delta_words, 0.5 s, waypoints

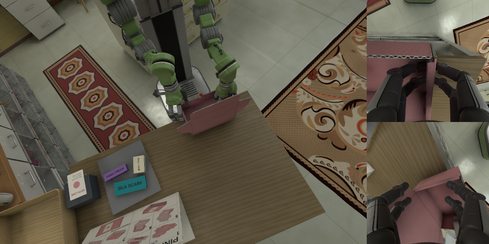R -111 768 355, 13 94 -32, 13 30 95, 75, tips 18 -46 146, 18 45 147, -18 46 146, -18 -46 147. L 99 866 451, 4 100 -8, 93 -1 37, 4, tips 18 12 143, 18 -8 141, -18 -8 141, -18 12 143. Base. Camera 1771, -12 92 37, 99 13 0

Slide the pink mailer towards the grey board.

R right 2 up 1 away 3 tipaway 0 open 1t500500500i500500500m500501500r500499500 L right 1 up 1 away 3 tipaway 0 close 4t500488494i500515492m500522487r500477489 B521480500
